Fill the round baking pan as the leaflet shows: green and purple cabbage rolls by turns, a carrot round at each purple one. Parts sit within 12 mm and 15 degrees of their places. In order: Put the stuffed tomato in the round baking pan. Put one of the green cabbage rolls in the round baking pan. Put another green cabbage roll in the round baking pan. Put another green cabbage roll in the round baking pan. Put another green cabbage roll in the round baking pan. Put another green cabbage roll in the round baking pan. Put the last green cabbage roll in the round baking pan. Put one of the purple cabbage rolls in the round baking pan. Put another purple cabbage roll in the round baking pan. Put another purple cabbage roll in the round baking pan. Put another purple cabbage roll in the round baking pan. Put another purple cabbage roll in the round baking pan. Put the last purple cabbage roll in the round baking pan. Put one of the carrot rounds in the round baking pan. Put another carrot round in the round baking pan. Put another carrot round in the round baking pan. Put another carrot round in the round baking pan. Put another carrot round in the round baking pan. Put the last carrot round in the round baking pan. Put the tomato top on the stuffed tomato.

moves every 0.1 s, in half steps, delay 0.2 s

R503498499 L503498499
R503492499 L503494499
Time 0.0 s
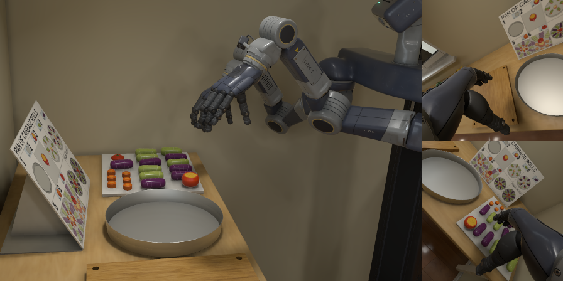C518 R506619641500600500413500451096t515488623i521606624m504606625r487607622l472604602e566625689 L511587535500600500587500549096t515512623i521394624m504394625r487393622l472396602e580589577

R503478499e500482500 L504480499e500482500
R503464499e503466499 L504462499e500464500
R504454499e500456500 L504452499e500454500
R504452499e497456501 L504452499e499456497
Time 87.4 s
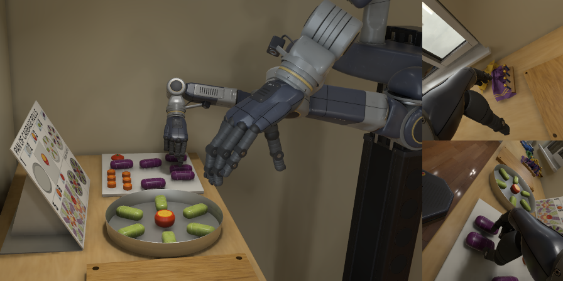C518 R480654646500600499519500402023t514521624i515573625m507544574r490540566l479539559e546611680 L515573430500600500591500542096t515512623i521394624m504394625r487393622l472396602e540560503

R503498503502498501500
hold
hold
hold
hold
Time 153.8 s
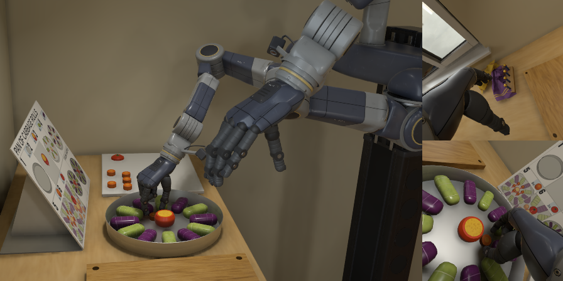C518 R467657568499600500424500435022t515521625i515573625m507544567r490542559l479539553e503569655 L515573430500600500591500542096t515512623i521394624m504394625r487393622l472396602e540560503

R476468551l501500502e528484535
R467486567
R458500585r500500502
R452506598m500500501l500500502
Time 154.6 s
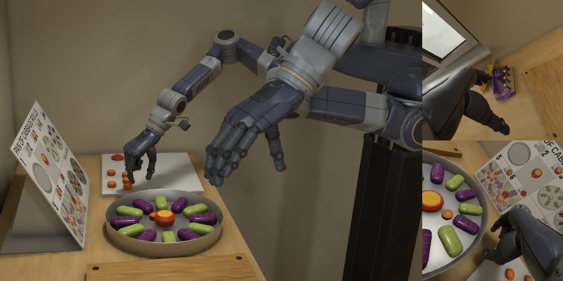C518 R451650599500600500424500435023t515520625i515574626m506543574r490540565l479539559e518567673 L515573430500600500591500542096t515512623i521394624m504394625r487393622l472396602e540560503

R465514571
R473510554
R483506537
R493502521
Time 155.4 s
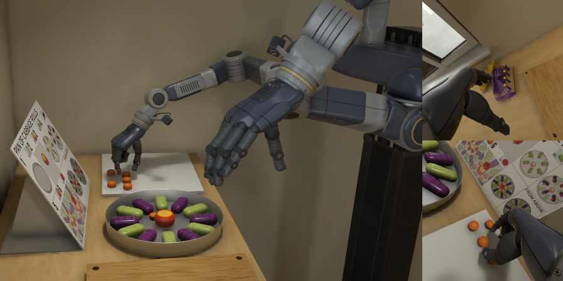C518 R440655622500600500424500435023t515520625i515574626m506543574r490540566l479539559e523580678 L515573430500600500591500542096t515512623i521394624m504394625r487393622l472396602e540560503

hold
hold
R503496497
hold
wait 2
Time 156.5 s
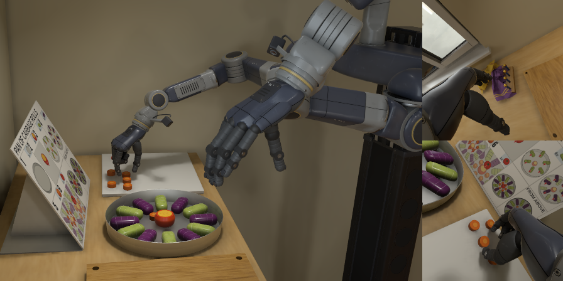C518 R440657621500600500424500435023t515520625i515574626m506543574r490540566l479539559e523582677 L515573430500600500591500542096t515512623i521394624m504394625r487393622l472396602e540560503

R503514499
R503506499
hold
hold
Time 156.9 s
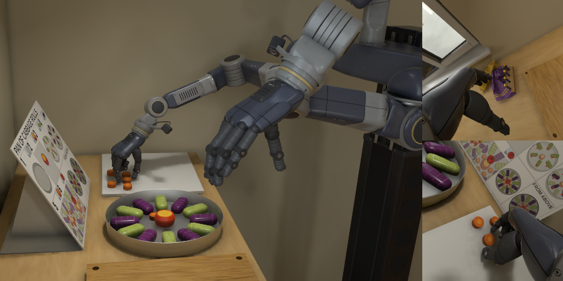C518 R440662621500600500424500435023t515520625i515574626m506543574r490540566l479539559e522584676 L515573430500600500591500542096t515512623i521394624m504394625r487393622l472396602e540560503

Rt500505500i500495500
hold
Rt500505500i500494500
Rt500505500i500494500
Rt500504500i500494500
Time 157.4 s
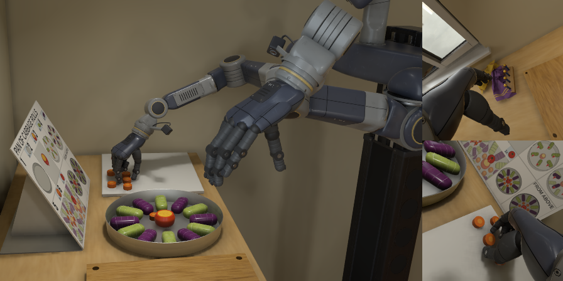C518 R440662621500600500424500435017t515524625i515570626m506543574r490540566l479539559e522584676 L515573430500600500591500542096t515512623i521394624m504394625r487393622l472396602e540560503

Rt500505500i500494500
Rt500501500i500498500
Rt501505498i501494498m500500499r500500499
Rt501509497i502490497m500500497r500500497l501501498
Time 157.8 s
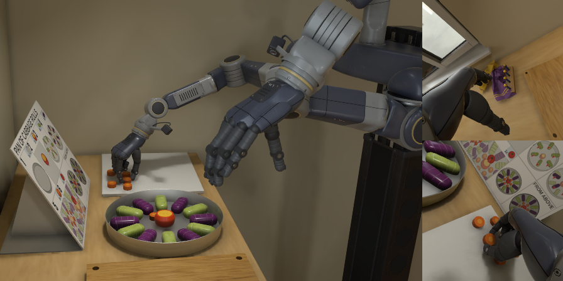C518 R440662621500600500424500435012t515527625i515565626m506543574r490540566l479539559e522584676 L515573430500600500591500542096t515512623i521394624m504394625r487393622l472396602e540560503

Rt501512496i502488496
R503496499m500500497r500500497l501500497
R503488499m500500497r500500497l500500498
R503476499m500500497r500500497l500500498
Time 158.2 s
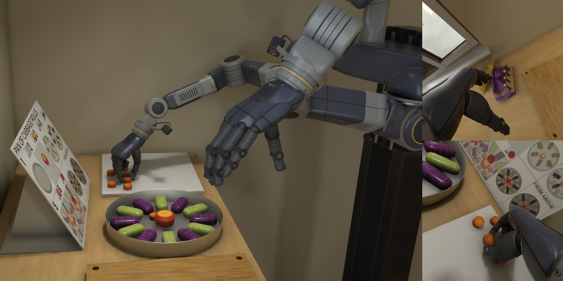C518 R440662621500600500424500435010t515528624i516564625m506543571r490540563l479540557e522584676 L515573430500600500591500542096t515512623i521394624m504394625r487393622l472396602e540560503

R503456497m500500497r500500497l500500498
R506440489500496500500
R514440471500488500500m500500497r500500497l500501498e494468498
R522448448500480500500e490472492
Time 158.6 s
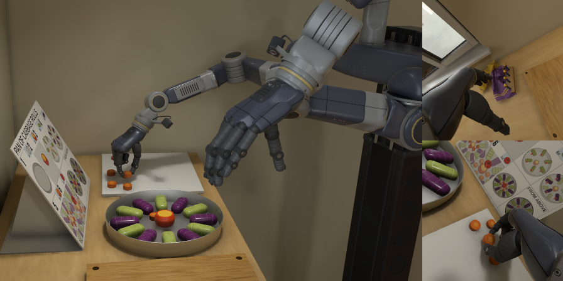C518 R440653620499600500425500434010t515528624i516564625m506544568r490540560l479539555e523579677 L515573430500600500591500542096t515512623i521394624m504394625r487393622l472396602e540560503

R529464421500468500500m500500497r500501498l500501498e475488481
R535482402500458500500
R540492389501450498500
R542496383500442500500m500501498r499501499l500501499e448526453
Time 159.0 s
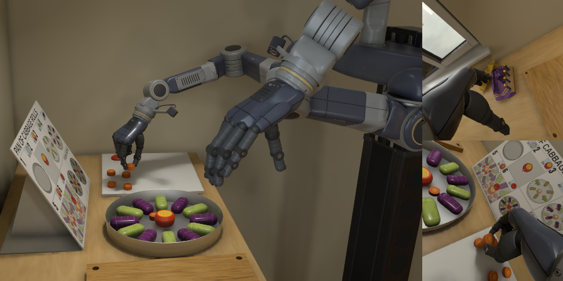C518 R446646604499600500443500418010t515528624i516564625m506544564r491541557l479541552e519576674 L515573430500600500591500542096t515512623i521394624m504394625r487393622l472396602e540560503

R544500382500436500500e442522440
R544500382500438500500e440526429
R543500386500444500500i501489497r500501499e443522424
R540506393500454500500e452520424
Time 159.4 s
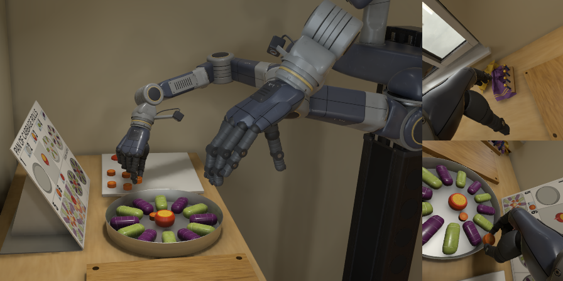C518 R457645575500600500491500400011t515528624i516564625m506545563r490542557l478542552e507581662 L515573430500600500591500542096t515512623i521394624m504394625r487393622l472396602e540560503

R534518412498464499500e464524433
R526534435498474499500
R515550461500484500500
R508560482500492500500
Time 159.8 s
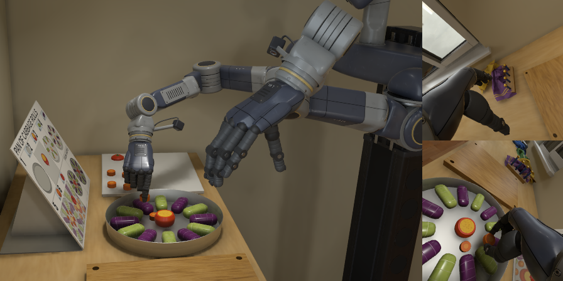C518 R463651557500600500517500401011t515529624i515564625m506545562r490542556l478542551e499586647 L515573430500600500591500542096t515512623i521394624m504394625r487393622l472396602e540560503

R504554495e501532485
R502542501e499518489
R502528501e502514494
R502516501
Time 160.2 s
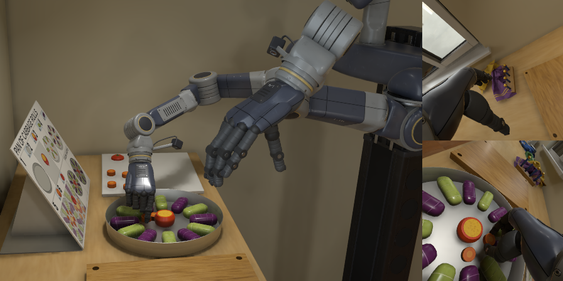C518 R464662556500600500519500402011t515529624i515564625m506545562r490542556l478542551e498593643 L515573430500600500591500542096t515512623i521394624m504394625r487393622l472396602e540560503

R502506501
hold
hold
hold
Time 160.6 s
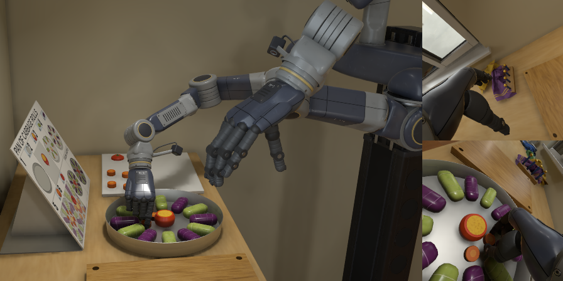C518 R464664556500600500519500402011t515529624i515564625m506545562r490542556l478542551e498594643 L515573430500600500591500542096t515512623i521394624m504394625r487393622l472396602e540560503

hold
hold
R501498503
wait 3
Rt501506499i501494499
Rt500499500i500499500
R504496501t500498500i500501500
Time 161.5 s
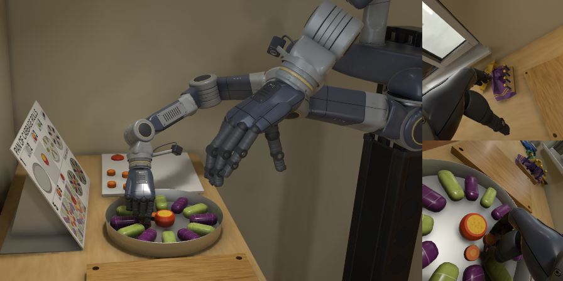C518 R464664556500600500519500402011t515529624i515564625m506545562r490542556l478542551e498594643 L515573430500600500591500542096t515512623i521394624m504394625r487393622l472396602e540560503

R504494501t500497500i500503500
R502486501t500497500i500504500
R502476501t500494500i500507500m500500502r500499502l500499501
R501458503t500496500m500499506r500497503l500498504
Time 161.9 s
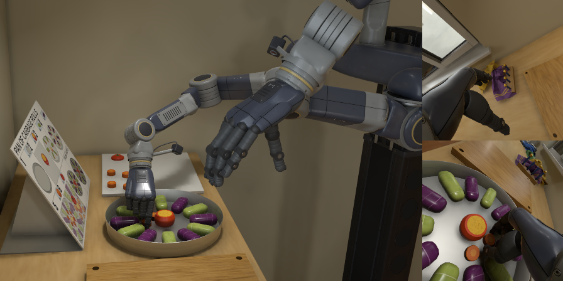C518 R464663556500600500519500402016t515525624i515567626m506545562r490542556l478542551e498594643 L515573430500600500591500542096t515512623i521394624m504394625r487393622l472396602e540560503

R497442508i500504500r500498506l500499503
R492440525m500500506l501498503e502468518
R484450547t500499501m500500506r500500503l501499504e506468525
R476468572m500500505r500500502l501499504
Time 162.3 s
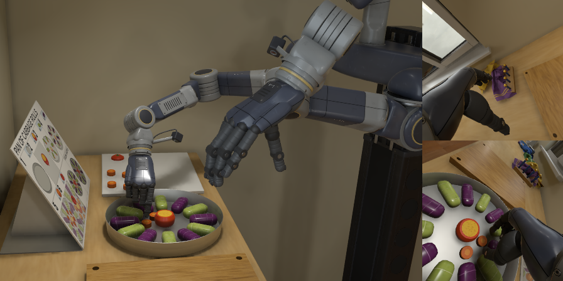C518 R462651560500600500519500402022t515521624i515573626m506544570r490540562l478539555e499588646 L515573430500600500591500542096t515512623i521394624m504394625r487393622l472396602e540560503

R467486592t500499500m500500502r500500502l500501503
R462502605500500500500m500500502r500500502l500500502e522510535
R460512613r500500502e519506530
R459518615r500500502e514510520
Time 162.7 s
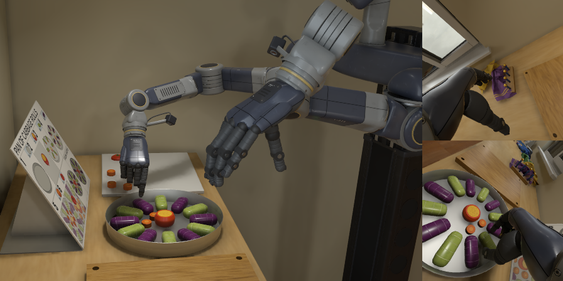C518 R455648578500600500518500402023t515520624i515573626m506543573r490540564l478539559e503587655 L515573430500600500591500542096t515512623i521394624m504394625r487393622l472396602e540560503

R460522611e508514509
R465520596e502512501
R474516576e497508495
R483508549
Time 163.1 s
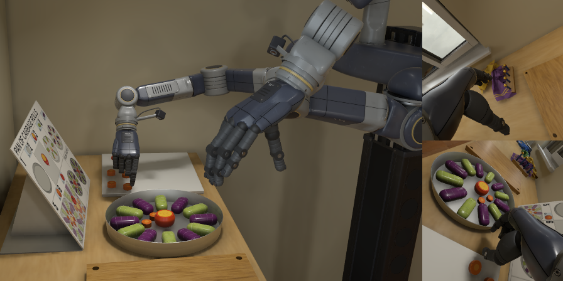C518 R446653602500600499519499402023t515520624i515573626m506543574r490540566l478539560e506590659 L515573430500600500591500542096t515512623i521394624m504394625r487393622l472396602e540560503

R490504528
R498502512
hold
R503498499
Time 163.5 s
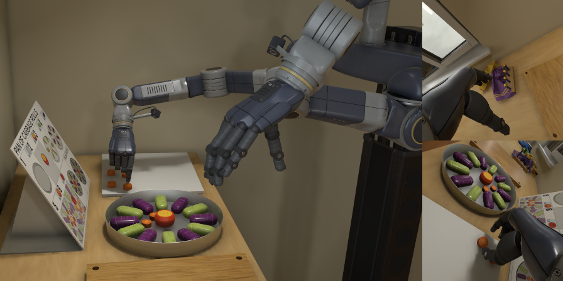C518 R443654610500600500519500402023t515520624i515573626m506543574r490540566l478539560e506590659 L515573430500600500591500542096t515512623i521394624m504394625r487393622l472396602e540560503

hold
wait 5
R501506496
R501514496
R503524499
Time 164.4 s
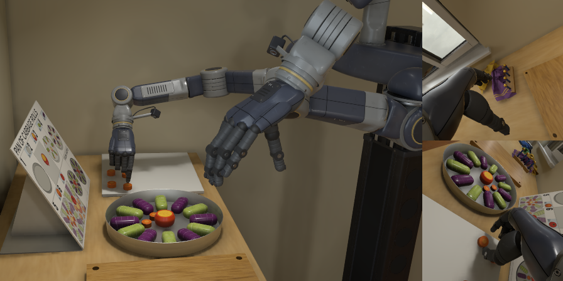C518 R443655610500600500519500402023t515520624i515573626m506543574r490540566l478539560e506591658 L515573430500600500591500542096t515512623i521394624m504394625r487393622l472396602e540560503

R502530501
R502524501
R503514499
R503504499
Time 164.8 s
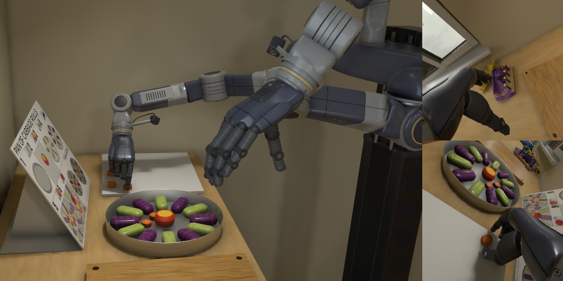C518 R442661610500600500519500402023t515520624i515573626m506543574r490540566l478539560e506594657 L515573430500600500591500542096t515512623i521394624m504394625r487393622l472396602e540560503

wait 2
Rt500504500i500494499
hold
Rt500504500i500495500
Rt500504500i500496500
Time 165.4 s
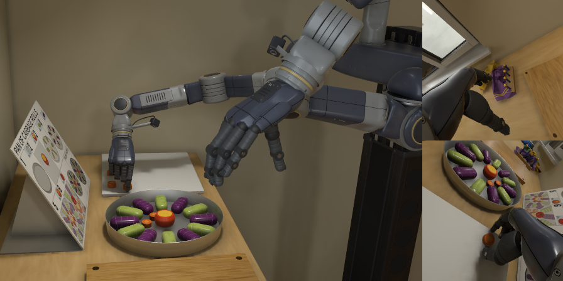C518 R442662610500600500519500402020t515522624i515570625m506543574r490540566l478539560e505594656 L515573430500600500591500542096t515512623i521394624m504394625r487393622l472396602e540560503

hold
Rt500504500i500495500
Rt500504500
Rt500504500i500501500
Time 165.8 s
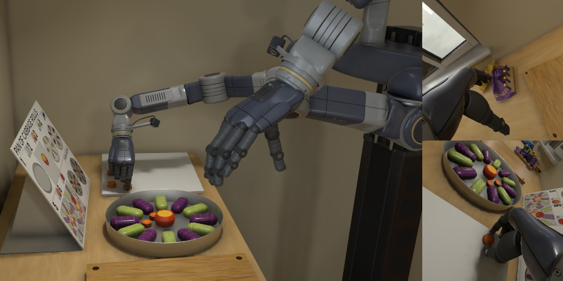C518 R442662610500600500519500402014t515526624i515566625m506543574r490540566l478539560e505594656 L515573430500600500591500542096t515512623i521394624m504394625r487393622l472396602e540560503

Rt500503499i500497499m500500499
Rt500507498i501492498m500500497r500501498l501501498
Rt501509497i502487496r500500497
Ri502489497m500500497l501500497
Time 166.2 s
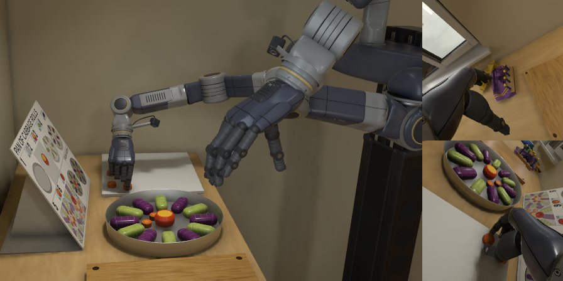C518 R442662610500600500519500402011t515528624i515565625m507544573r490540566l479539559e505594656 L515573430500600500591500542096t515512623i521394624m504394625r487393622l472396602e540560503

R504494499t501511498i502489497m500500497r500500497l501500497
R504484499m500500497r500500497
R503466499i501490497m500500497r500500497l500500498
R506448496t501511497m500500497r500500497l500500498e501468511
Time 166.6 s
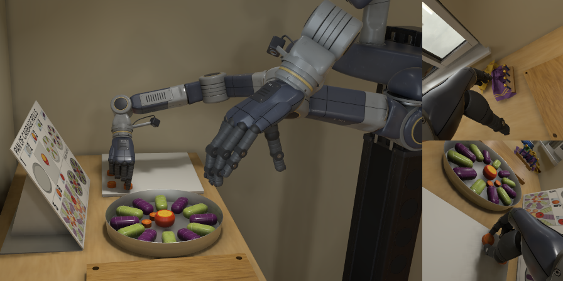C518 R443661610500600500519500402011t515528624i516563625m507544570r490540562l479540556e506594657 L515573430500600500591500542096t515512623i521394624m504394625r487393622l472396602e540560503

R515440486
R529440472m500500497r500501497l500501498
R546454452
R560474434m500500497l500501498e514486520
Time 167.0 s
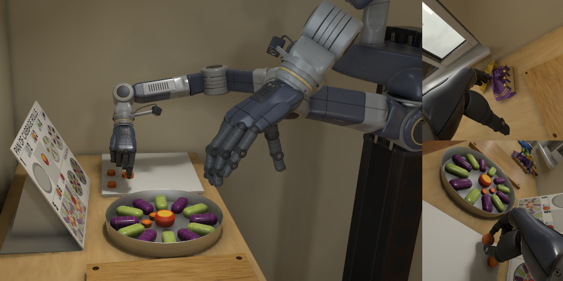C518 R445649606500600500519500402010t515528624i515563625m507544566r490540559l479540553e507587661 L515573430500600500591500542096t515512623i521394624m504394625r487393622l472396602e540560503

R571488421e510488514
R581496411m500501498r499501499l500501499e508496509
R585498406e500498500
R585498406e494494494
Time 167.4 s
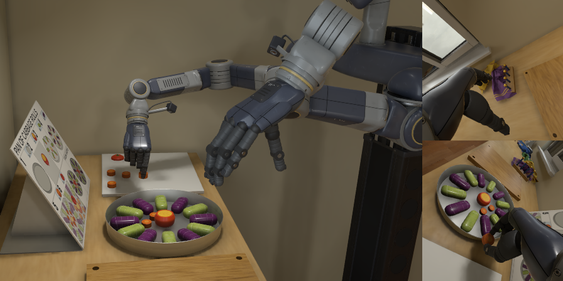C518 R461645590500600500519501402011t515528624i515563625m507544563r490541557l478541552e510585665 L515573430500600500591500542096t515512623i521394624m504394625r487393622l472396602e540560503

R583500410r500502499e486494485
R580502415e477490473
R569512428e478496471
R553526444e480506472
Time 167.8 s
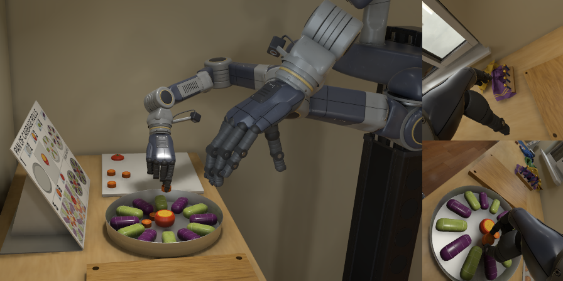C518 R479646570500600501519501402011t515528624i515563625m507545563r490543556l478542551e507582662 L515573430500600500591500542096t515512623i521394624m504394625r487393622l472396602e540560503

R536542462
R522558480
R509558492
R503548499e499530489
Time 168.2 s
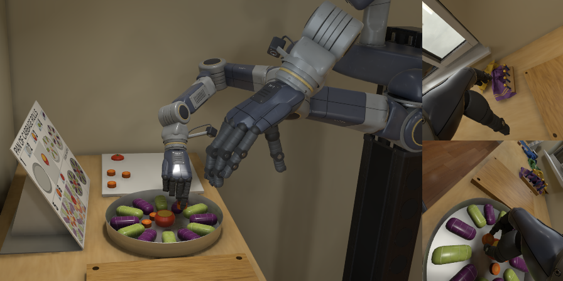C518 R487655561500600500519500402011t515528624i515563625m507545563r490543556l478542551e504586657 L515573430500600500591500542096t515512623i521394624m504394625r487393622l472396602e540560503

R502536501e499518491
R504522501
R502512501
hold
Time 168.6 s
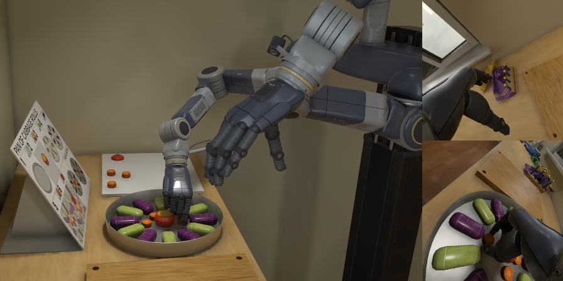C518 R488664560500600500519500402011t515528624i515563625m507545563r490543556l478542551e504591656 L515573430500600500591500542096t515512623i521394624m504394625r487393622l472396602e540560503

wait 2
Rt500508498i501492498
R502498501t500503499i500497499
R502496501t500499500i500501500
R500494500t500498500i500502500
R502486501t500497500i500503500
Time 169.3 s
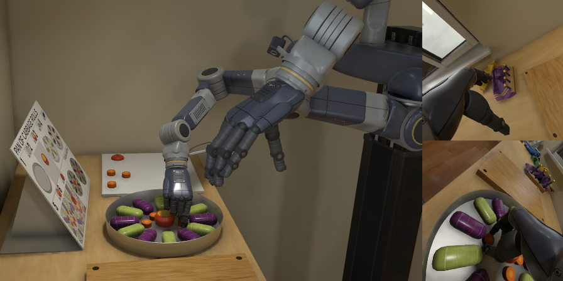C518 R488664560500600500519500402012t515527624i515564625m507545563r490543556l478542551e504591656 L515573430500600500591500542096t515512623i521394624m504394625r487393622l472396602e540560503

R502476501t500496500i500504500
R501458503t500495500i500507500m500499505r500498504l500499502
R500442506500502500500m500498507r500499503l501498505e499464508
R490442516500506500500m500498508r500498507l500499504
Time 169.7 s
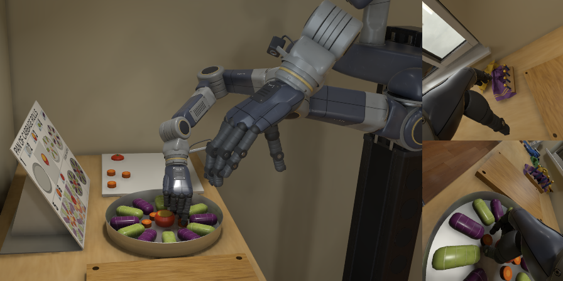C518 R487660561500600500519500402018t515524624i515568625m507545563r490543556l478542551e504588657 L515573430500600500591500542096t515512623i521394624m504394625r487393622l472396602e540560503

R482450530500512500500m499500506r500500504
R471468547500518500500i500501500m499501504r500500504l500500502
R460486562500522500500m500501503r500500502e530490537
R448496578500528500500r500500502e536494542
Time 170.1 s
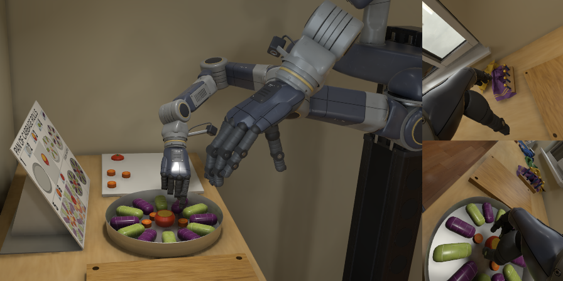C518 R484648565499600500512500401022t515521624i515573625m506543572r490541562l478540556e508582663 L515573430500600500591500542096t515512623i521394624m504394625r487393622l472396602e540560503

R441502592500534500500m500500501r500500502l500500502e541500541
R437506599500542500500r500500502e547502543
R434510602500546500500r500499501e541498535
R431512603500550500500r500499501e538500530
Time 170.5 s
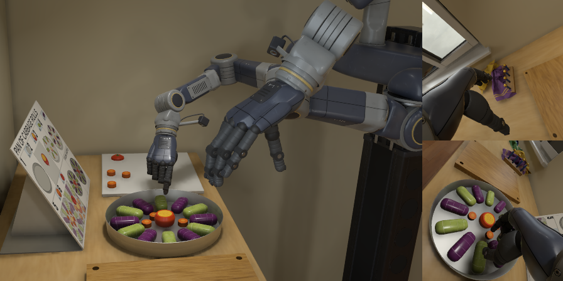C518 R471648584500600500488500401023t515521624i515574625m506543574r490541565l478540558e518581673 L515573430500600500591500542096t515512623i521394624m504394625r487393622l472396602e540560503

R431512603502550501500l501499501e532500524
R434514602502546501500e524500517
R434512600500542500500e514504509
R439508591500538500500e509502505
